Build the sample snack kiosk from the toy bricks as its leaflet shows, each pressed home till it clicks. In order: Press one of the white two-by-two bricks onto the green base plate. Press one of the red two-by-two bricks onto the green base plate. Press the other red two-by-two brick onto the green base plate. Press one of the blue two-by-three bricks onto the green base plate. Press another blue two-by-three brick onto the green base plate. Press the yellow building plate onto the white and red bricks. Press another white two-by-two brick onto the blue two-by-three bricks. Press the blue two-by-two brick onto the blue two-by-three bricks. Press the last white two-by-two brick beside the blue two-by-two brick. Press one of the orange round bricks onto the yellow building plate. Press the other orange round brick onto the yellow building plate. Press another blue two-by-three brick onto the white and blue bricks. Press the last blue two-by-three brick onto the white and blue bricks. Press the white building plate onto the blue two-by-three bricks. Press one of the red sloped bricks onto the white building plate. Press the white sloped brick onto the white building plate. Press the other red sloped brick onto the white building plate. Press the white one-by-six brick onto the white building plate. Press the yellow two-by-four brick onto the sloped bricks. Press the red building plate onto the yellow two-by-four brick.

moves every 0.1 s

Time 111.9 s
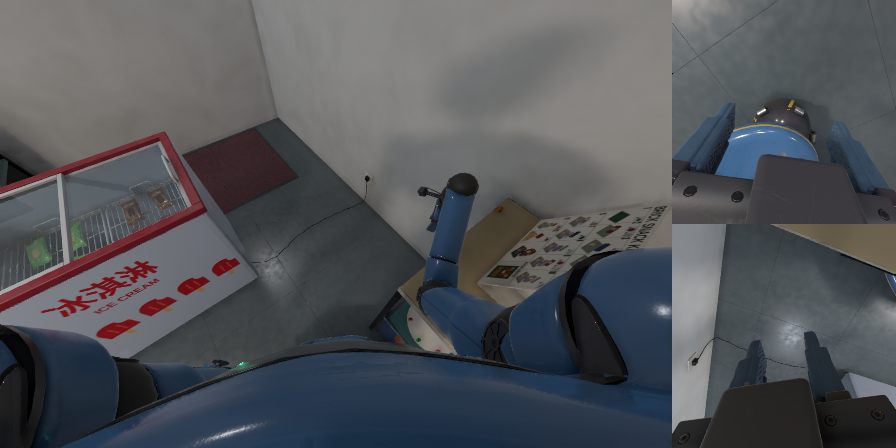C557 R592674364501600510453509412041e565643287 L384772242500600500507500600094e435652238

R559493525503532507500
R559493524504532507500
R560493524505533506500
R560493523507533506500
R560493521508533505500
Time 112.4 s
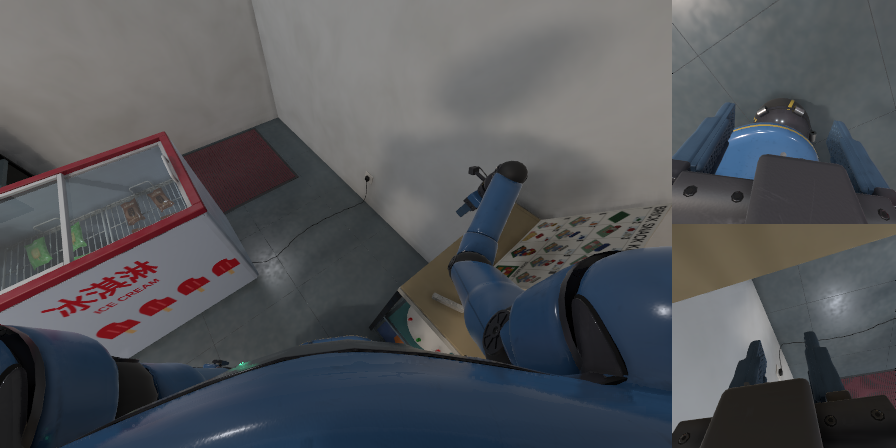C557 R624671377495598519411504455041e584629300 L384772242500600500507500600094e435652238

R560494518508533504500
R560496516509533503500
R559501513510532502500
R555505510511530501500
R544506506509523500500
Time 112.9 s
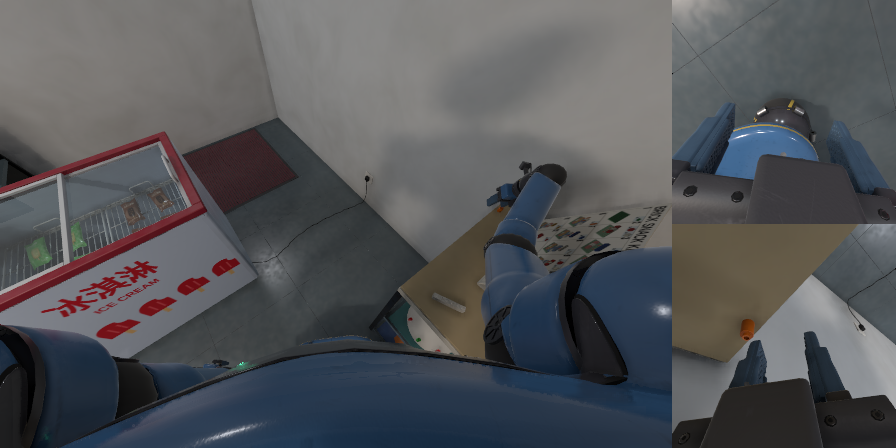C557 R656671384505594535401500514041e600615304 L384772242500600500507500600094e435652238

R530506503506515499500
R515504502503508499500
R505501501
hold
hold
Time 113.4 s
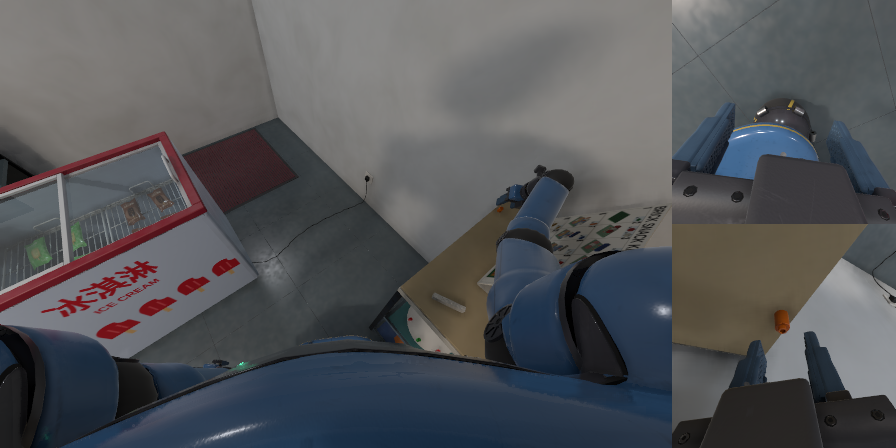C557 R665672385511592539404500528041e603611305 L384772242500600500507500600094e435652238

hold
hold
hold
R499500501
hold
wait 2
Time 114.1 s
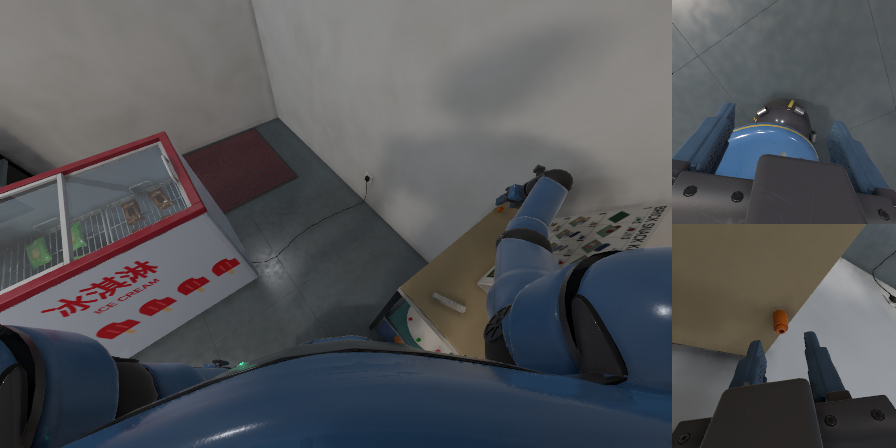C557 R665672385511592539404500528041e603611305 L384772242500600500507500600094e435652238

R501506500
R501512501
R500514500501501500500
R500511500
R500507500
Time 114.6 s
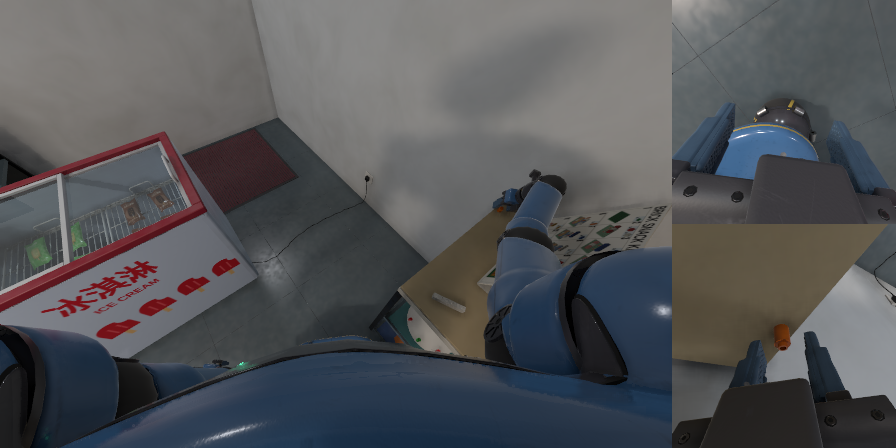C557 R665677385511591539404500529041e604610305 L384772242500600500507500600094e435652238

hold
hold
hold
hold
R500500499500500500466
hold
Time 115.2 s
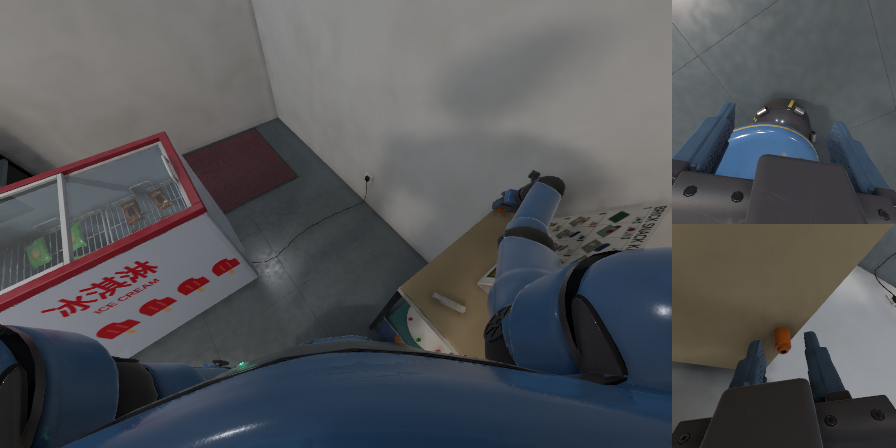C557 R665678385512591539404500529041e604610305 L384772242500600500507500600094e435652238

hold
hold
hold
hold
hold
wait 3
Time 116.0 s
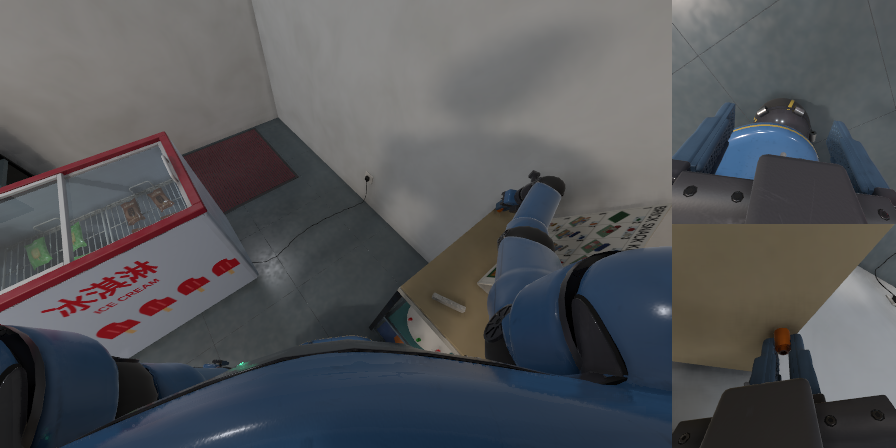C557 R665679385512591539404500529015e604610305 L384772242500600500507500600094e435652238

R500490500
R500478500500499500500
R500464500498495500500
R500452500496490501500
R501442500495485501500
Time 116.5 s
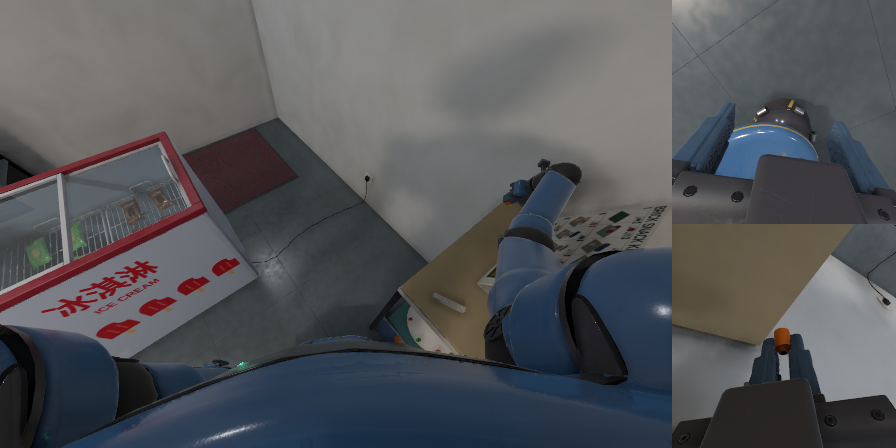C557 R665664386509592538402500522015e604609306 L384772242500600500507500600094e435652238

R502439497494481501500
R504440493493479501500
R506442489492478501500
R508445483492475500500
R511447477492473499500
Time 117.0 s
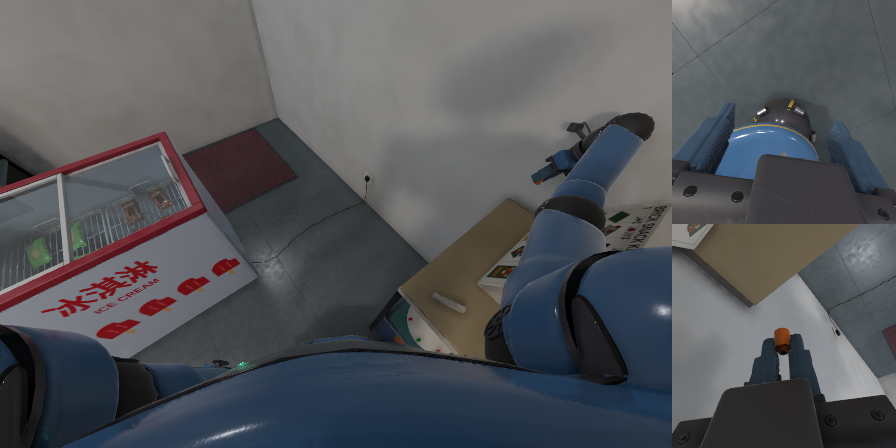C557 R667635382496596528401500486015e614587310 L384772242500600500507500600094e435652238

R514454472493472498500
R515462469494471497500
R518469465494470497500
R520473463494469497500
R521477461495468496500
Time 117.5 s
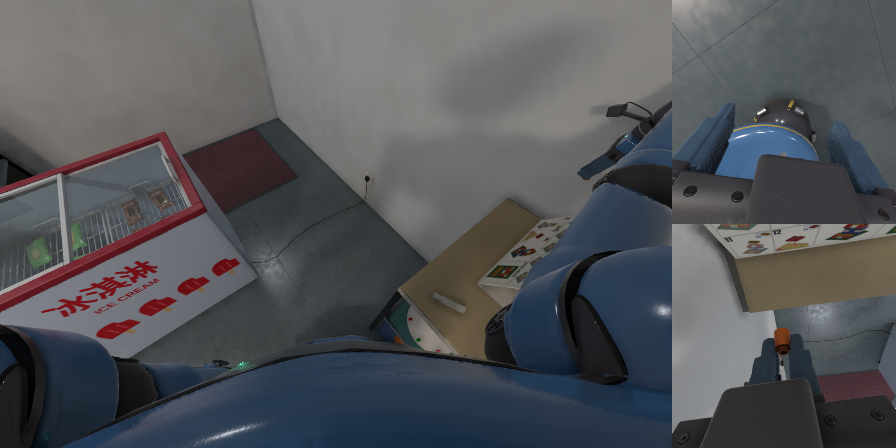C557 R676613365490599512423500436015e621566307 L384772242500600500507500600094e435652238

R522481461497467496500
R523486462498467496500
R523490462498467497500
R523494462498466497500
R523496462499466498500
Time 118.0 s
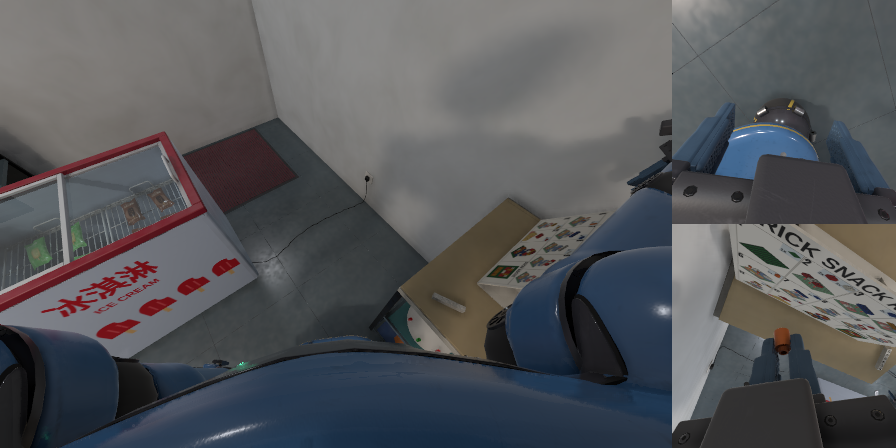C557 R688605344493600502475500403015e627564299 L384772242500600500507500600094e435652238

R523501461500467498500
R523504460500467499500
R522509457499466500500
R521511456499466500500
R519516454499467501500
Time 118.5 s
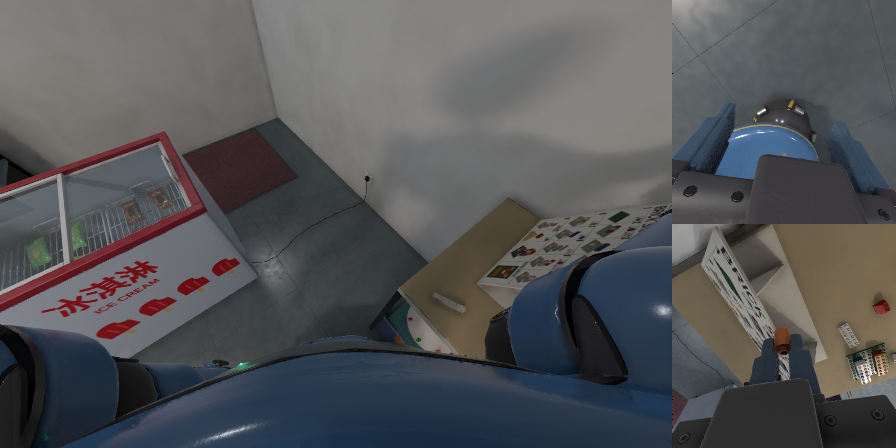C557 R700607322496600498537499407015e633567288 L384772242500600500507500600094e435652238

R518519451499467502500
R517523448498467502500
R514526446497467502500
R511528444496468502500
R507529444495470502500
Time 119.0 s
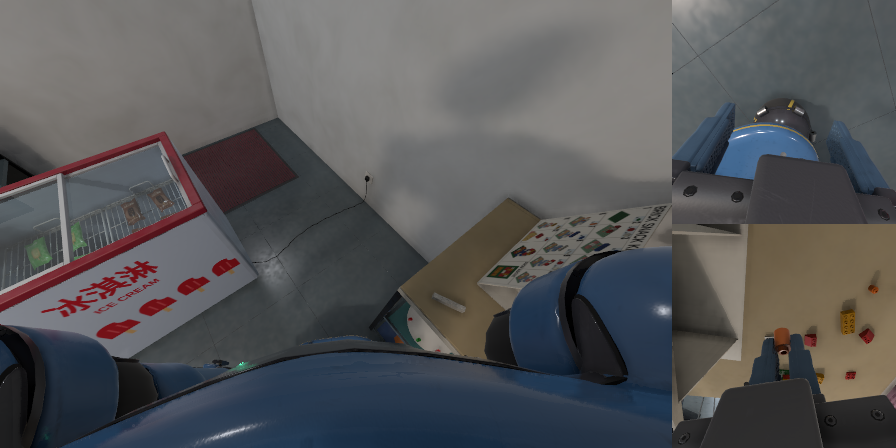C557 R709619294495599491585499447015e637577275 L384772242500600500507500600094e435652239

R503529444494472502500
R500529443493473502500
R496528443493474501500
R492527443493476501500
R488527444493478500500
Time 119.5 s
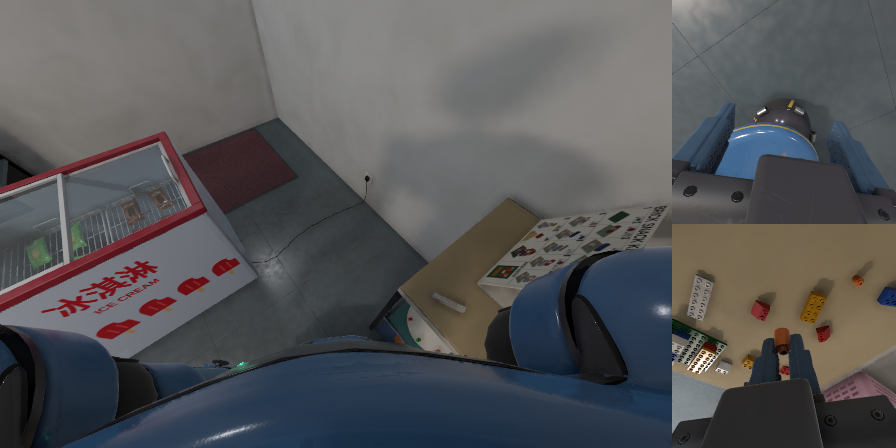C557 R709637259501597477600499500015e632601262 L384772242500600500507500600094e435652238

R484526445493479499500
R479524449493481499500
R475523454494483499500
R471522462495485499500
R467521468495486499500
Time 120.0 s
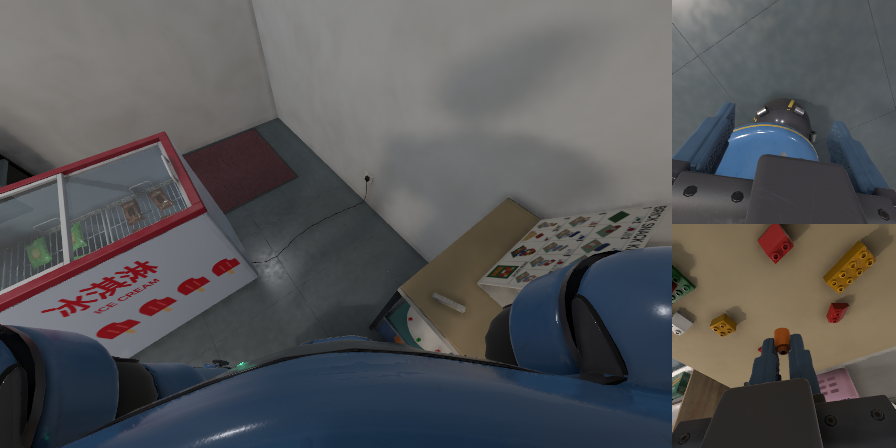C557 R697650233512594469594499534015e615625251 L384772242500600500507500600094e435652239

R463520475495488499500
R460519482496489499500
R458519489497490499500
R457518494498491499500
R456517499499492500500
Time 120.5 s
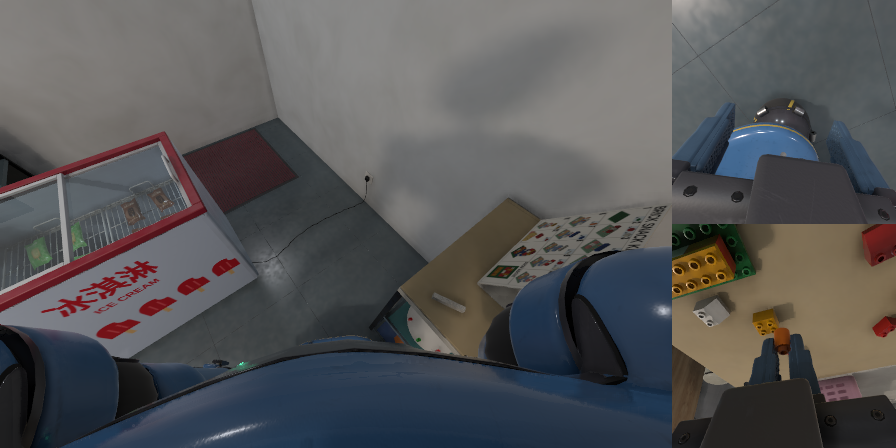C557 R674661224522592467585499553015e590643248 L384772242500600500507500600094e435652239

R457516503499494500500
R465512505499496500500
R476508505499497500500
R489505503
R497502501
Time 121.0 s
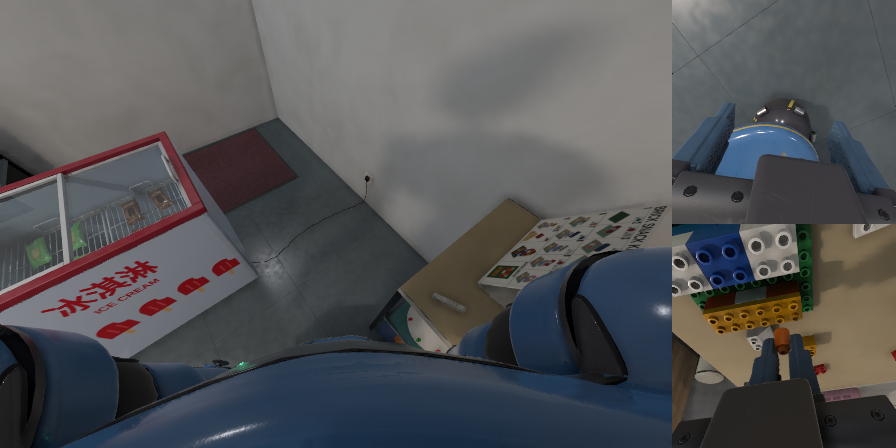C557 R659666226525591467580500560015e573649249 L384772242500600500507500600094e435652238

hold
hold
hold
hold
R501499499
hold
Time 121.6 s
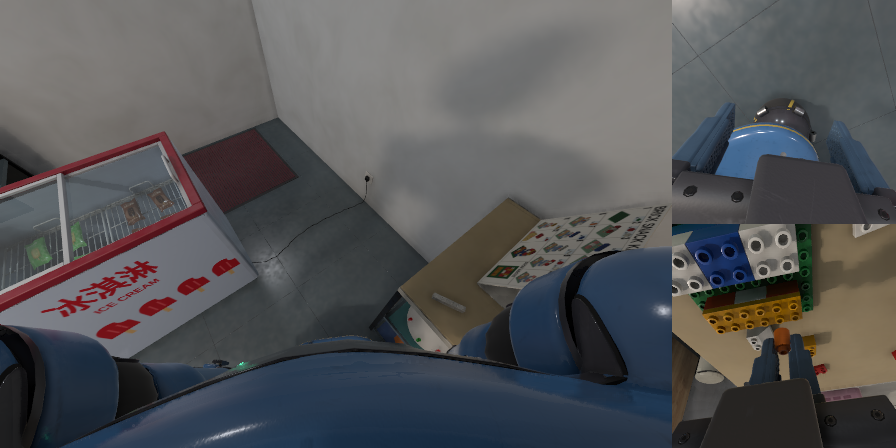C557 R659666226525591467580500560015e573649249 L384772242500600500507500600094e435652238

hold
hold
R499503501501500500500
R498505501
R498502501
R499498500
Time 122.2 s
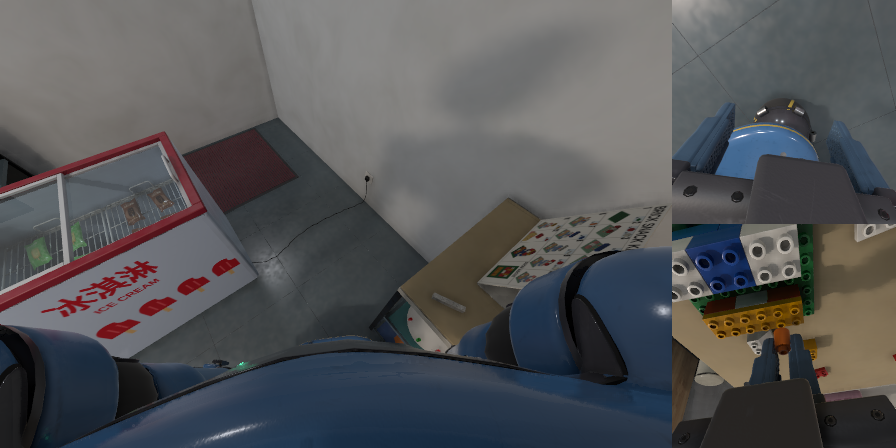C557 R658667226525591468580499560015e572649249 L384772242500600500507500600094e435652238

R500500500
R500504500
R500505500
R500504500
R500503500
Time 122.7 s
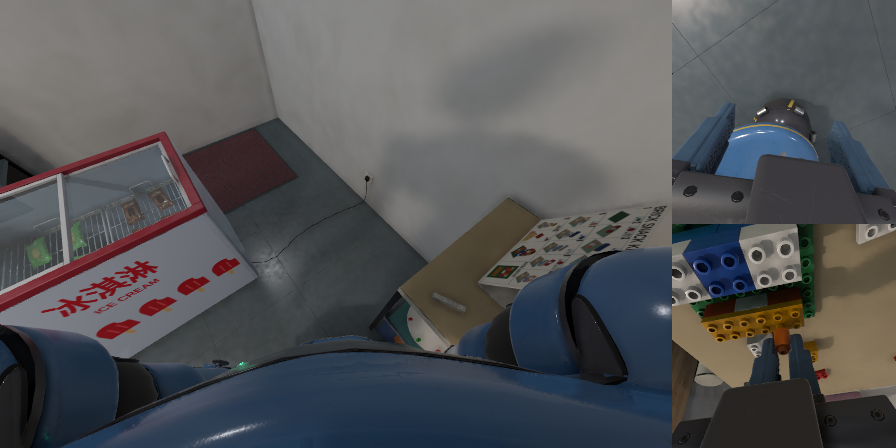C557 R658669226525591468580499560015e571650249 L384772242500600500507500600094e435652238

R500503500
R500503500
R500504500
R500505500500500501500
R500506500
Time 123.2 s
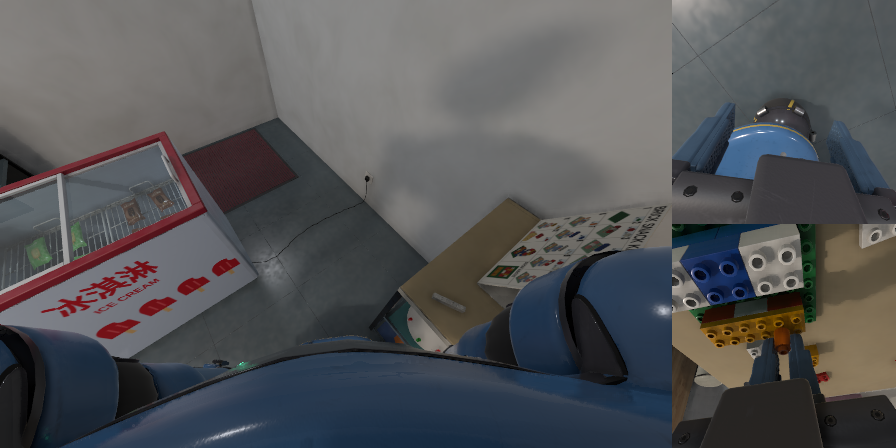C557 R658671226525591468580499560015e571650249 L384772242500600500507500600094e435652238

hold
hold
R500502500500500501515
R500500500500500500514
hold
hold
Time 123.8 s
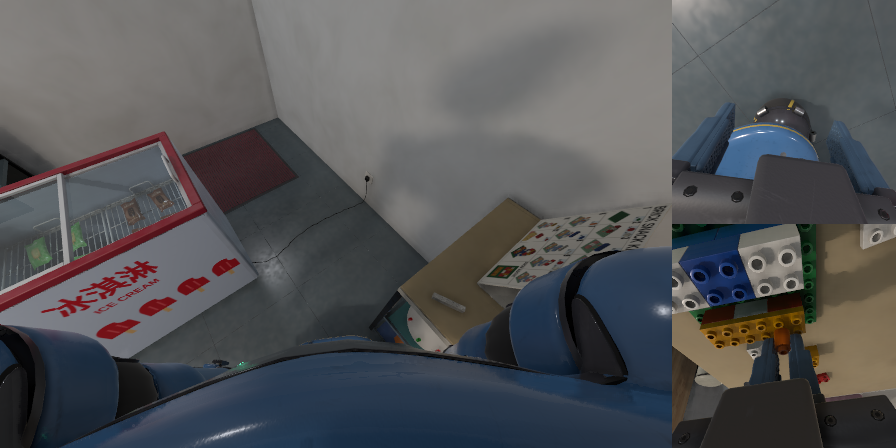C557 R658671226525591467580499560020e571650249 L384772242500600500507500600094e435652239

hold
hold
R500499500
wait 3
R500492500500500500512
R501485500
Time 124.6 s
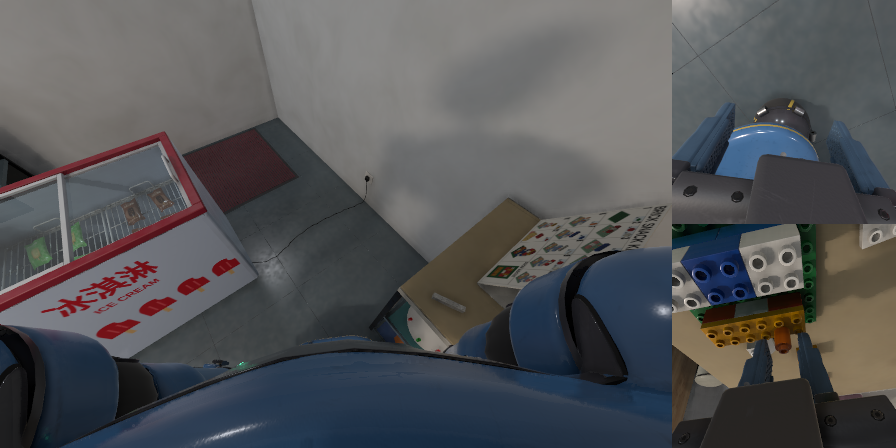C557 R658669226525591468580499560029e571650249 L384772242500600500507500600094e435652238

R509486500501501501500
R519491501502503502500
R533494503503506503500
R546494506503510504500
R552492512504513505500
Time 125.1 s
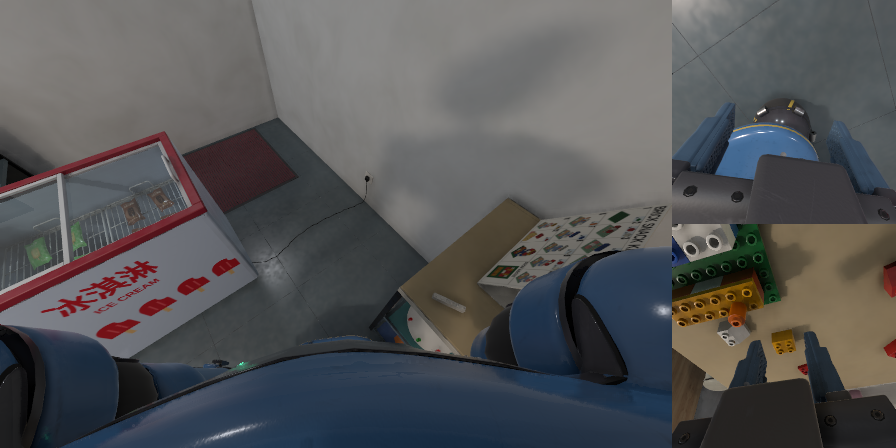C557 R669664227519593469584500554041e590643248 L384772242500600500507500600094e435652239

R552490518505516505500
R548486526506520505500
R543482535506523505500
R537477542507526504500
R531474547508528503500
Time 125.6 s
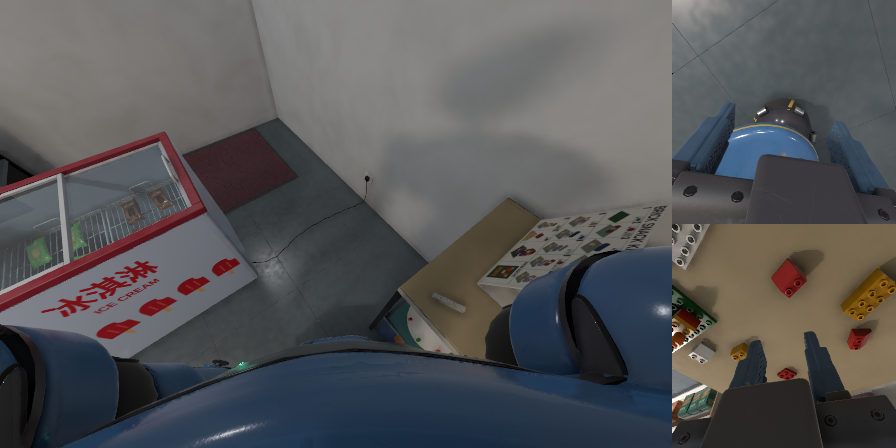C557 R695657241499597475598506520041e621619253 L384772242500600500507500600094e435652239

R524472551508529503500
R519469553508530503500
R515467554508531502500
R512466555509531501500
R509465555508531500500
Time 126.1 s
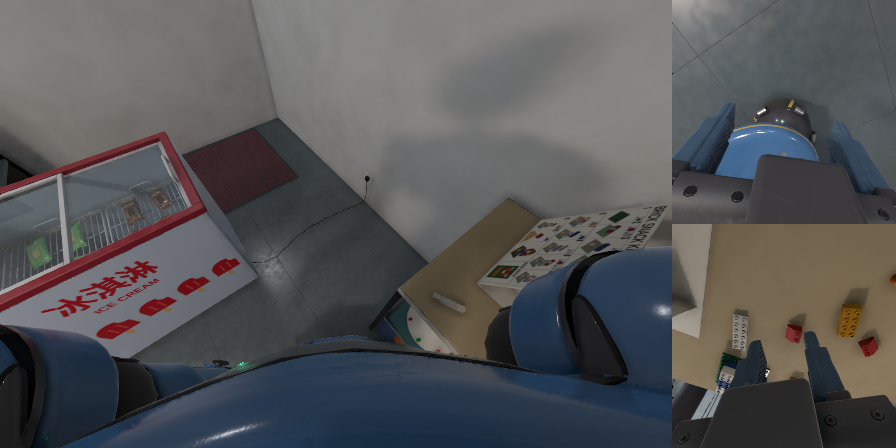C557 R707639272484599497591514461041e637586262 L384772242500600500507500600094e435652238

R507465555508530499500
R504465555508530499500
R502466554507530499500
R500466554506530499500
R497467554505530499500
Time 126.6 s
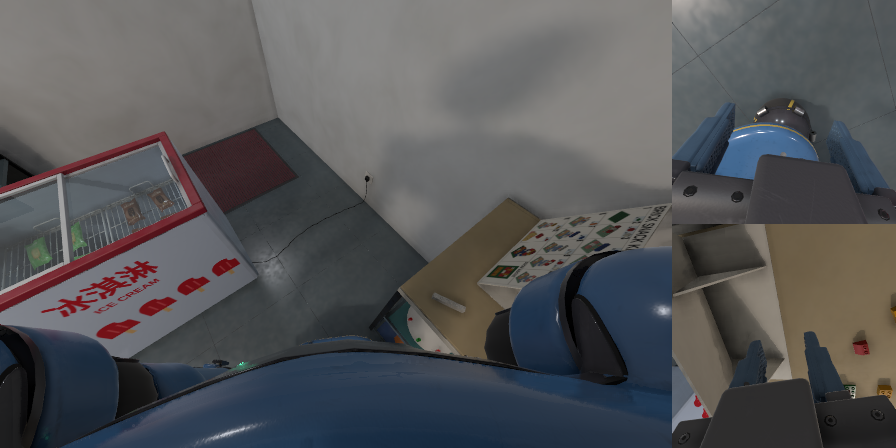C557 R709620302490598517556520420041e638574272 L384772242500600500507500600094e435652239

R493469555505530499500
R490471555504529499500
R487473555504528500500
R483475555504527501500
R478479554503526502500
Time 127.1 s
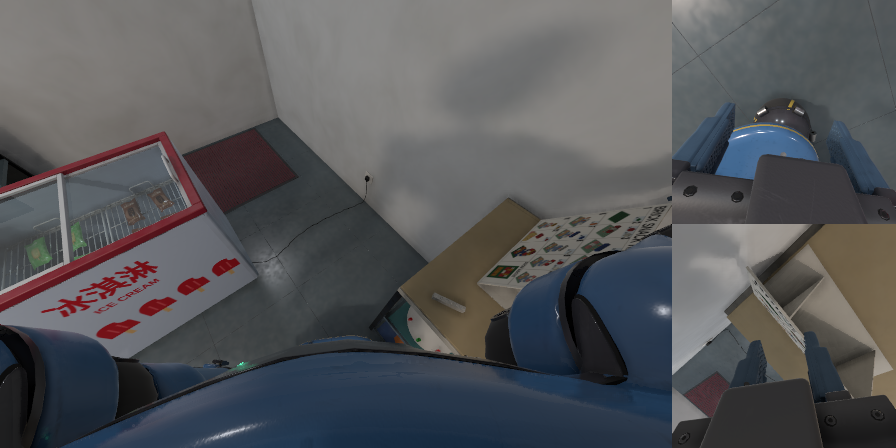C557 R703605332503596526507526404041e633576286 L384772242500600500507500600094e435652238

R474483552503525503500
R472487548503523503500
R471491543503520503500
R476495532502514502500
R484497520502509502500
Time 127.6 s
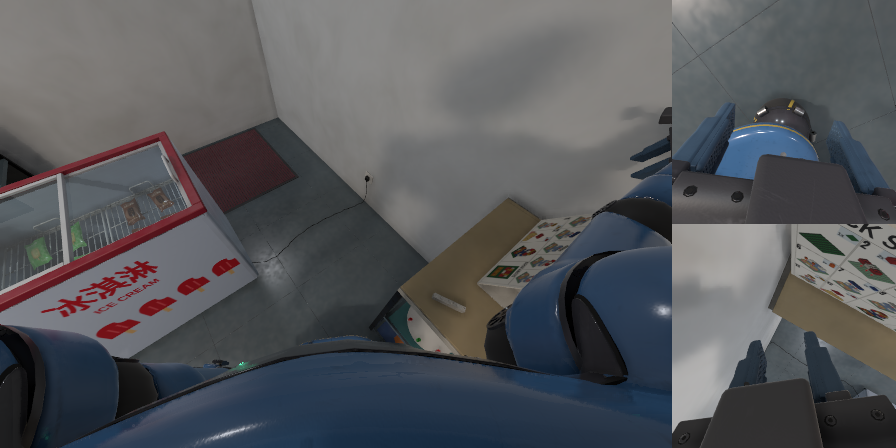C557 R690598355509596528470530409041e625579300 L384772241500600500507500600094e435652238

R493498509501505501500
hold
R500500500
hold
hold
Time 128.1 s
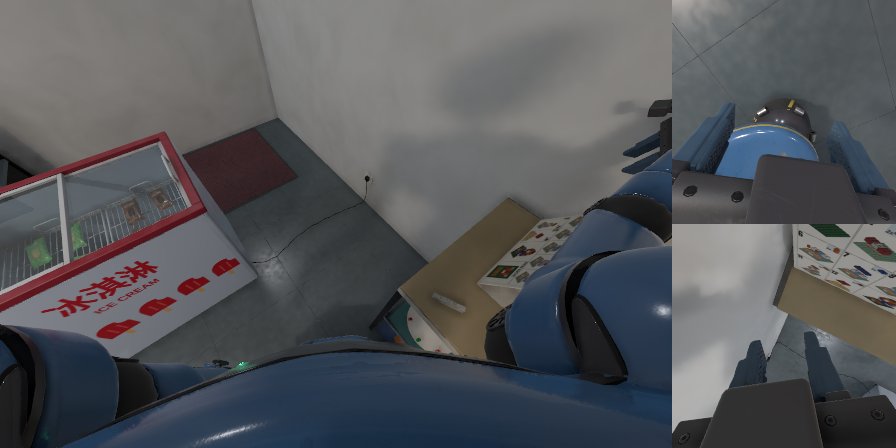C557 R687598359510595528464530412041e623580302 L384772242500600500507500600094e435652239

B498499500
B495497500
B491495500
B487492500
B483490500
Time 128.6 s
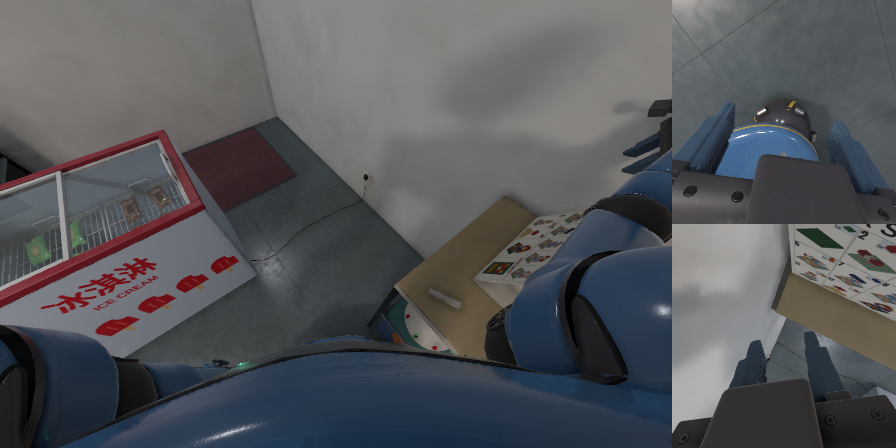C557 R687598359510595528464530412041e623580302 L384772241500600500507500600094e435651239

B480488500
B476486500
B473484500
B470483500
B467481500
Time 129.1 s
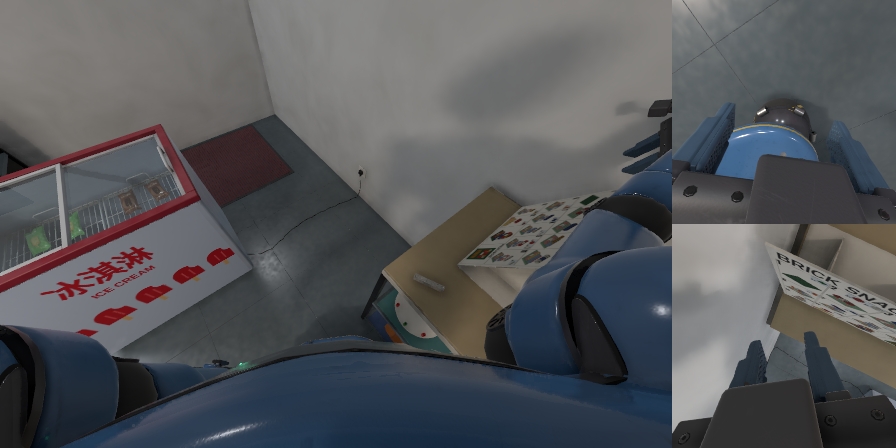C557 R687598359510595528464530412041e623580303 L384772241500600500507500600094e434651240

B464479500
B462477500
B460476500
B458475500
B456474500
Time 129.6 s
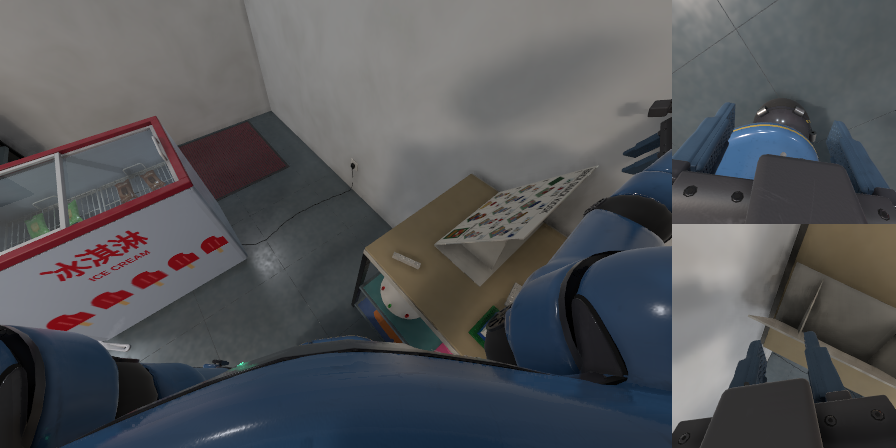C557 R687598359510595528464530412041e622580304 L384772241500600500507500600094e433651240

B454473500
B453473500
B452472500
B451471500
B451471500
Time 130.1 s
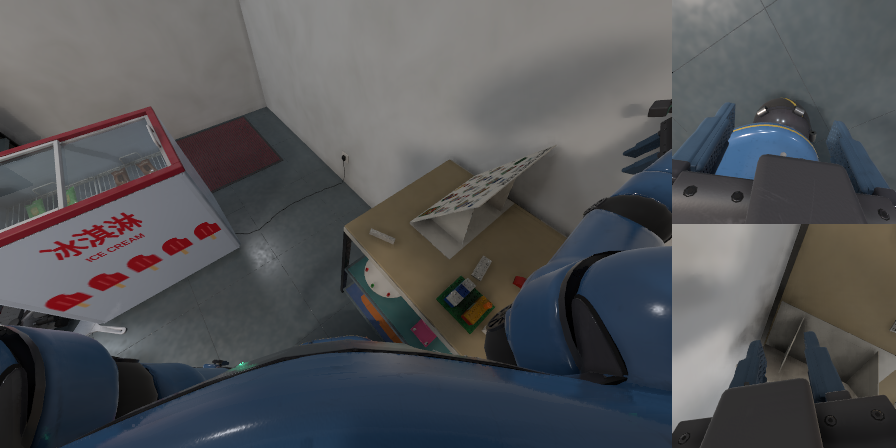C557 R687598359510595528464530412041e624580302 L384772242500600500507500600094e435652238

B451471500
B451471500
B451471500
B453472500
B454473500
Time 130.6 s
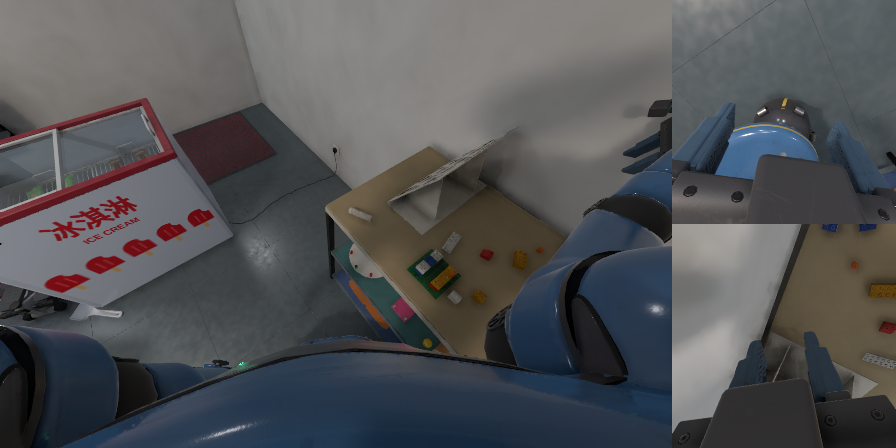C557 R687598359510595529464530412041e622580304 L384772242500600500507500600094e433652241

B455474500
B456475501
B458475500
B461476500
B464478500
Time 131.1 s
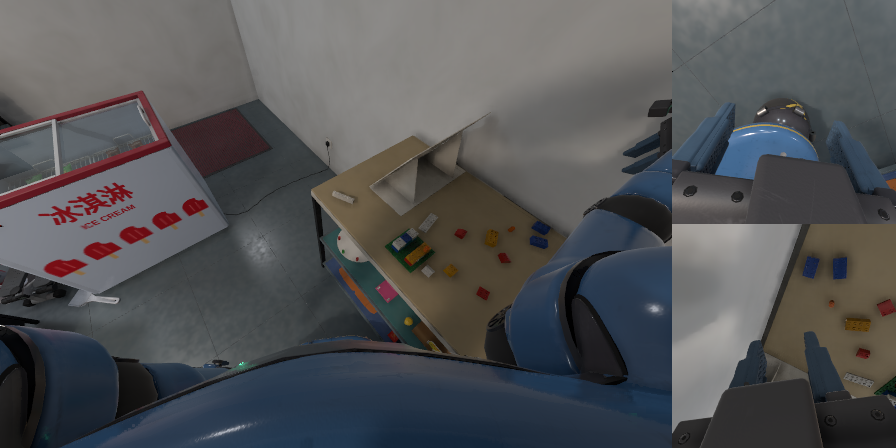C557 R687598359510595529464530412041e622580304 L384772242500600500507500600094e433652241

B466480500
B468482500
B471484500
B475485500
B479487500
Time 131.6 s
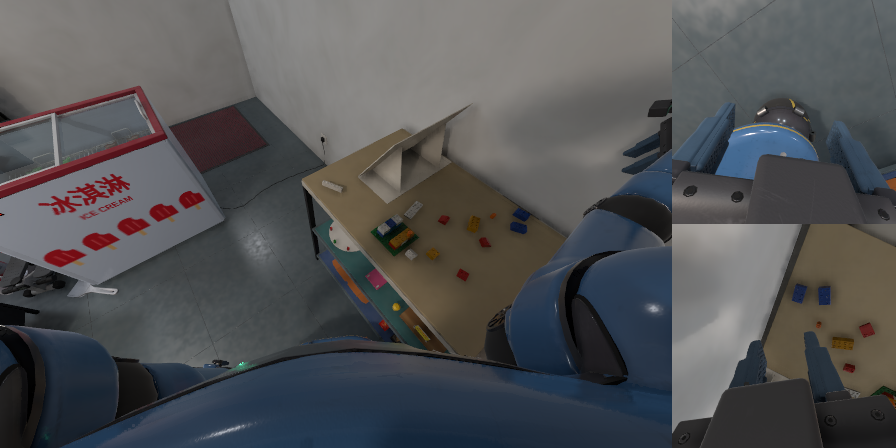C557 R687598359510595529464530412041e623580303 L384772242500600500507500600094e434652240

B482489500
B485492500
B489494500
B493496500
B497498500
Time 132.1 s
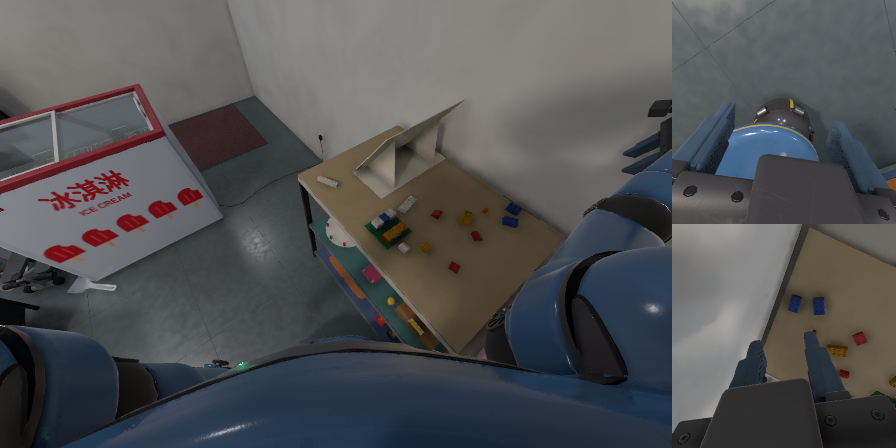C557 R687598359510595529464530412041e623580302 L384772242500600500507500600094e435652239

hold
hold
hold
hold
hold
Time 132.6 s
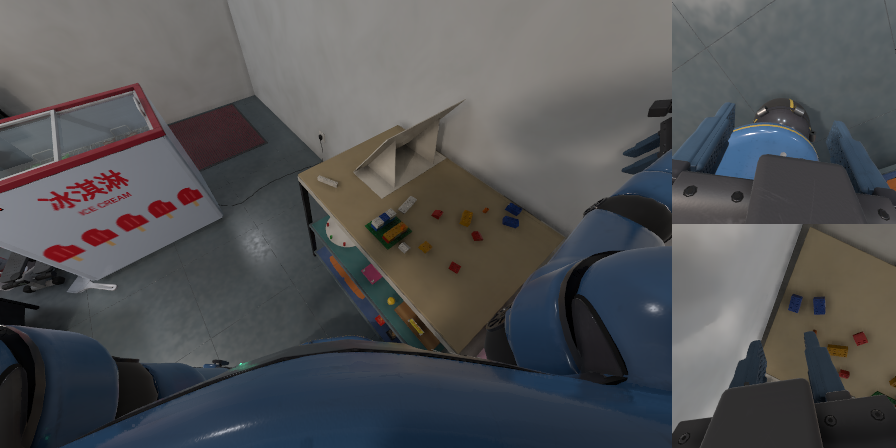C557 R687598359510595528464530412041e624580301 L384772241500600500507500600094e435651238

R496507502500502501500
R491517506499505503500
R485529510499509505500
R481537513499512507500
R478543515499514508500
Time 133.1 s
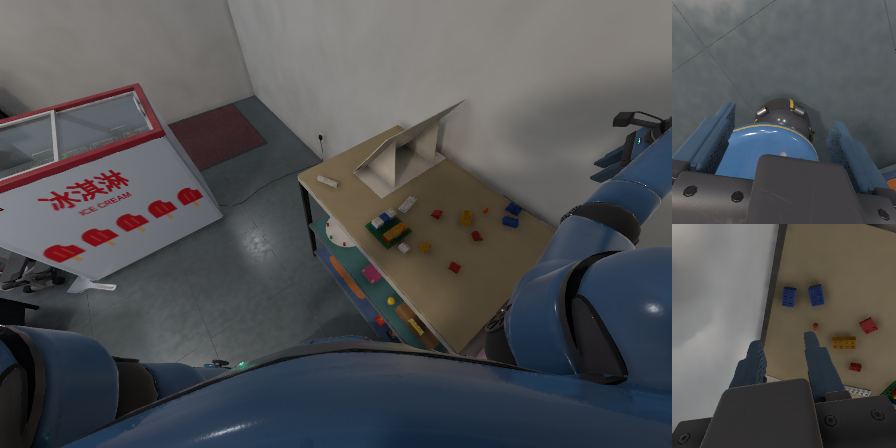C557 R681610363506596526451526417041e620587303 L384772242500600500507500600094e435652238

R477543514499515509500
R477543514500515509500
R477543514501515509500
R476544515501515509500
R477544515502515508500
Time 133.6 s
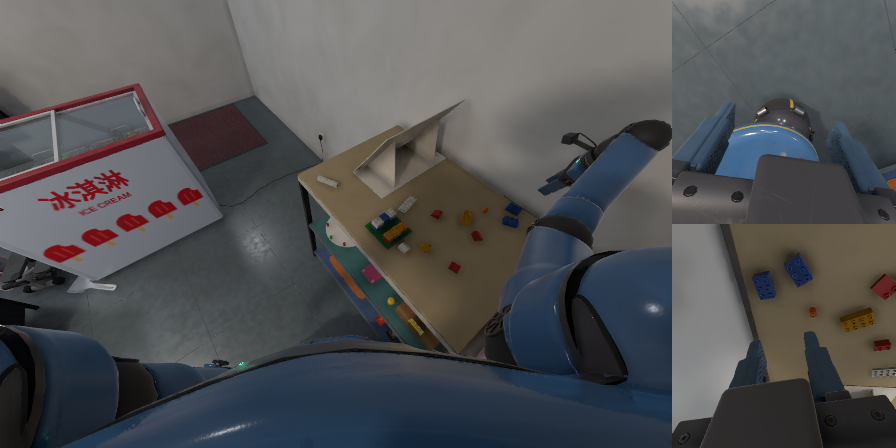C557 R667636372496596526424514437041e613599305 L384772242500600500507500600094e435652238

R477544515502515508500
R478543514503515508500
R478542514504515508500
R478542514504515508500
R479541514504515507500
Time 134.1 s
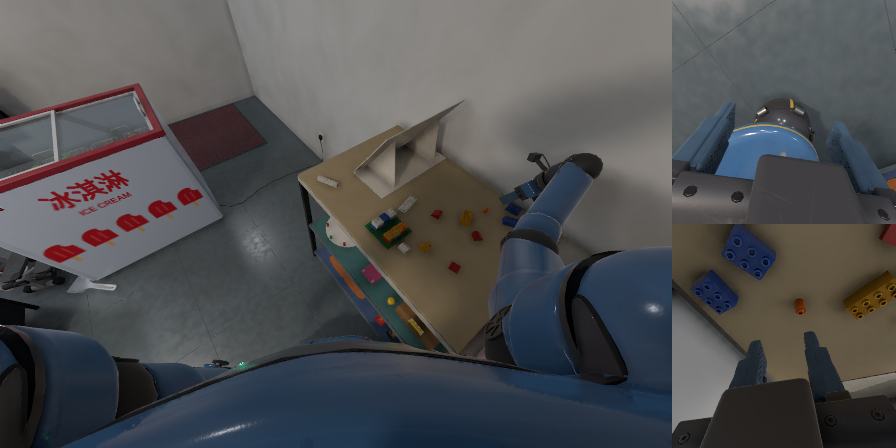C557 R655660380490594534408504462041e605610304 L384772242500600500507500600094e435652239

R480538513504514506500
R484529510504511505500
R489520506503507503500
R495510503
R498503501500501500500
